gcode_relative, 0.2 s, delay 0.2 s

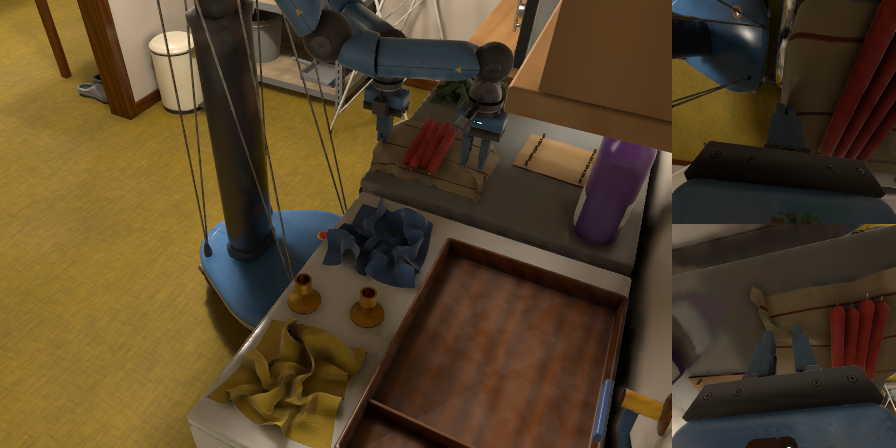R 581 -102 912, 0 0 -100, -100 1 0, 26. L 350 -39 870, 0 0 -100, 100 -1 0, 2. Base. Camera 757 -1108 1610, -33 66 -67, 89 45 0

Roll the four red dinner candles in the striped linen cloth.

T2 G91 G1 X-0.1 Y0.8 Z0.6 A0.0 B0.0 C0.0 S34.1
